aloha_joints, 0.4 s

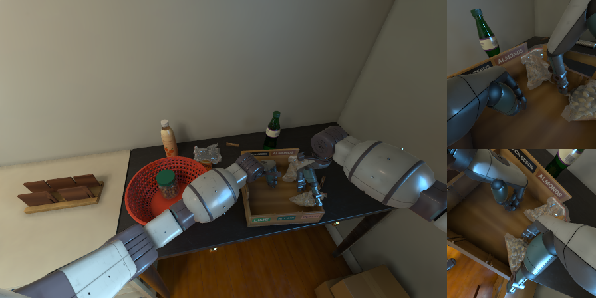R joints 68 40 -71 87 60 -84 24, 657 -216 843, -51 -24 -82, 78 26 -56, 119, tips 22 -14 152, 30 124 155, 6 130 154. L joints 42 14 -44 83 23 -54 43, 729 -86 777, -4 -36 -93, -99 11 0, 0, tips 22 -54 153, 29 -67 154, 6 -57 149. Torso joints 545. Base. Head 12 44. Camera 138 17 1528, 70 15 -69, 21 -98 0
[0.728, 0.238, -0.771, 1.447, 0.403, -0.950, 0.746, 0.00, 0.022, -0.054, 0.153, 0.029, -0.067, 0.154, 0.006, -0.057, 0.149, 1.180, 0.698, -1.231, 1.522, 1.054, -1.460, 0.415, 1.00, 0.022, -0.014, 0.152, 0.030, 0.124, 0.155, 0.006, 0.130, 0.154, 0.545, 0.000, 0.000, 0.000, 0.211, 0.768]

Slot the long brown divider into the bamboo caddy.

[0.724, 0.238, -0.772, 1.437, 0.405, -0.940, 0.744, 0.00, 0.023, -0.070, 0.146, 0.029, -0.055, 0.150, 0.006, -0.058, 0.152, 1.151, 0.713, -1.234, 1.541, 1.033, -1.435, 0.423, 1.00, 0.021, -0.014, 0.152, 0.030, 0.130, 0.153, 0.006, 0.131, 0.154, 0.545, 0.000, 0.000, 0.000, 0.208, 0.768]
